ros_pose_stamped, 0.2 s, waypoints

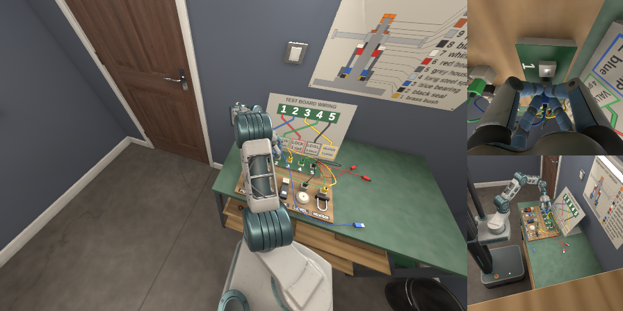R 561 153 70, 1 -56 -83, 74 -55 38, 18, tips 0 -17 154, 12 0 152, 0 20 157, -19 0 157. Base. Head 20 52. Camera 10 188 706, 58 21 -79, 33 -94 0
pose: {position: {x: 0.5611, y: 0.1530, z: 0.0703}, orientation: {x: 0.873, y: 0.390, z: -0.116, w: 0.267}}
gripper: {position: 0.0182}
thumb: {thumb_x: 0.0000, thumb_y: -0.0169, thumb_z: 0.1544}
index: {index_x: 0.0117, index_y: 0.0000, index_z: 0.1521}
middle: {middle_x: 0.0000, middle_y: 0.0204, middle_z: 0.1567}
ring: {ring_x: -0.0192, ring_y: 0.0000, ring_z: 0.1568}
base: {forward: 0.0000, left: 0.0000, turn_left: 0.000}
head: {pan: 0.341, tilt: 0.909}

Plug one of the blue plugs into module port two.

pose: {position: {x: 0.5613, y: 0.1528, z: 0.0666}, orientation: {x: 0.874, y: 0.391, z: -0.116, w: 0.266}}
thumb: {thumb_x: 0.0000, thumb_y: -0.0183, thumb_z: 0.1548}
index: {index_x: 0.0147, index_y: 0.0000, index_z: 0.1532}
middle: {middle_x: 0.0000, middle_y: 0.0123, middle_z: 0.1526}
ring: {ring_x: -0.0112, ring_y: 0.0000, ring_z: 0.1527}
